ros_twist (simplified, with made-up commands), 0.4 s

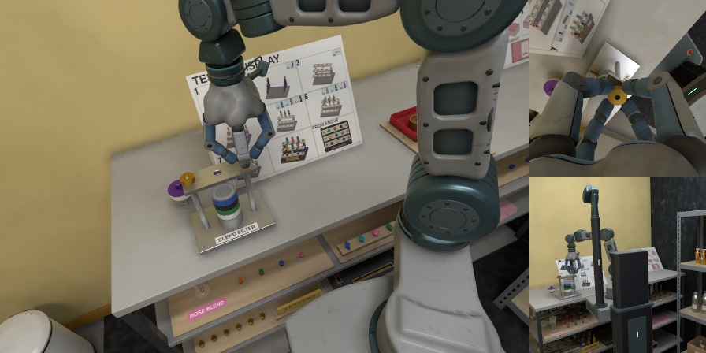R 420 199 188, 0 0 -100, -100 2 0, 24, tips 0 -22 157, 21 0 156, 0 21 156, -22 0 157. Base. Camera -35 208 553, 72 -7 -69, -20 -97 -11

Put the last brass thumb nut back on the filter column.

twist: {linear: {x: 0.000, y: 0.001, z: -0.011}, angular: {x: 0.00, y: 0.00, z: 0.00}}
gripper: {position: 0.009}
thumb: {thumb_x: 0.000, thumb_y: 0.005, thumb_z: 0.000}
index: {index_x: -0.007, index_y: 0.000, index_z: -0.004}
middle: {middle_x: 0.000, middle_y: -0.010, middle_z: -0.003}
ring: {ring_x: 0.013, ring_y: 0.000, ring_z: -0.006}
cmd_vel: {linear: {x: 0.000, y: 0.000}, angular: {z: 0.000}}
